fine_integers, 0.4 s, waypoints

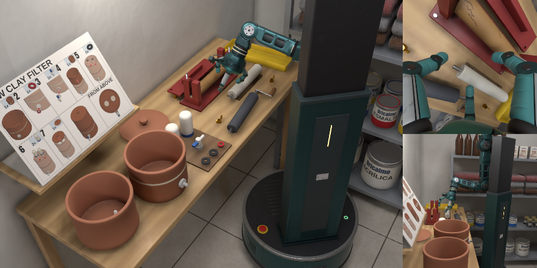R 216 298 885, 32 24 -92, 83 -54 14, 88, tips 0 -52 152, 45 26 152, -45 26 153. Base. Camera -1302 530 2021, 73 -6 -68, -13 -99 -6
21575,29818,88478,-26305,-14809,-6215,8759,0,-5204,15235,4525,2612,15223,-4502,2599,15256,0,0,0

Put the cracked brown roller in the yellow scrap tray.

28377,33247,88218,-23019,-18732,-7601,8796,0,-5223,15235,4580,2644,15287,-4535,2614,15258,2,0,-1
